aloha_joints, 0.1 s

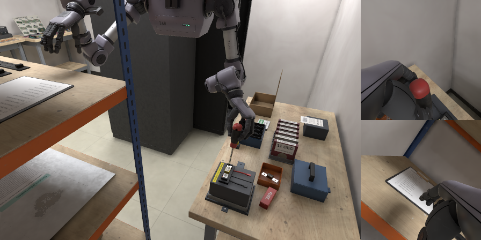R joints 38 23 123 -155 106 -170, 536 -223 543, 26 -1 -97, 97 5 26, 96, tips 15 -12 123, 26 105 124, 5 106 125, -16 106 122, -40 102 103. L joints -9 14 119 -19 -79 85, 435 399 274, 41 -12 -91, -31 -95 -1, 24, tips 18 -27 124, 22 -67 125, 5 -65 124, -12 -43 56, -28 -41 51. Torso joints 749. Base. Camera 1145 476 755, -79 -33 -52, -39 92 0
[-0.163, 0.236, 2.085, -0.326, -1.383, 1.479, 0.25, 0.018, -0.027, 0.124, 0.022, -0.067, 0.125, 0.005, -0.065, 0.124, -0.012, -0.043, 0.056, -0.028, -0.041, 0.051, 0.669, 0.405, 2.142, -2.707, 1.857, -2.963, 1.00, 0.015, -0.012, 0.123, 0.026, 0.105, 0.124, 0.005, 0.106, 0.125, -0.016, 0.106, 0.122, -0.040, 0.102, 0.103, 0.749, 0.000, 0.000, 0.000]

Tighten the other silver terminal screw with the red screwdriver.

[-0.312, 0.591, 2.129, 0.139, -1.088, 1.285, 0.09, 0.018, -0.062, 0.109, 0.021, -0.048, 0.118, 0.004, -0.048, 0.117, -0.012, -0.043, 0.056, -0.028, -0.041, 0.051, 0.670, 0.405, 2.144, -2.708, 1.859, -2.963, 1.00, 0.015, -0.012, 0.123, 0.026, 0.105, 0.124, 0.005, 0.106, 0.125, -0.016, 0.106, 0.122, -0.040, 0.102, 0.103, 0.749, 0.000, 0.000, 0.000]
